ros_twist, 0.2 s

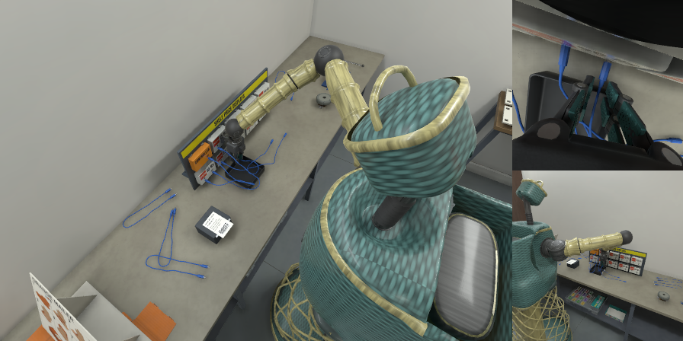R 711 -335 852, 8 -1 -100, -4 -100 1, 24. Base. Camera 147 337 1912, 33 -49 -81, -86 -51 -4

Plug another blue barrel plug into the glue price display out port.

twist: {linear: {x: -0.003, y: 0.000, z: -0.001}, angular: {x: 0.00, y: 0.00, z: 0.00}}
gripper: {position: 0.024}
cmd_vel: {linear: {x: 0.000, y: 0.000}, angular: {z: 0.00}}
